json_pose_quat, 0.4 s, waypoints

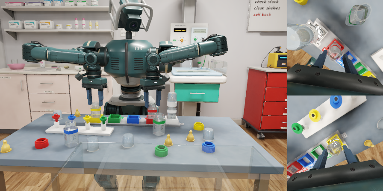R 323 -127 100, 0 0 -100, -34 -94 0, 50. L 322 143 98, 0 1 -100, 51 -86 -1, 50. Base. Camera 1267 150 354, -97 -5 -22, -5 100 1
{"right": {"position": [0.323, -0.127, 0.100], "rotation": [0.002, -0.985, 0.173, -0.001], "gripper": 0.050}, "left": {"position": [0.322, 0.143, 0.098], "rotation": [0.003, -0.965, -0.263, 0.000], "gripper": 0.050}, "base": [0.000, 0.000, 0.000]}

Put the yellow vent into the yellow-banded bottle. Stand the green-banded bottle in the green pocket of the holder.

{"right": {"position": [0.348, -0.129, 0.132], "rotation": [0.003, -0.989, 0.148, -0.001], "gripper": 0.027}, "left": {"position": [0.353, 0.150, 0.129]}}
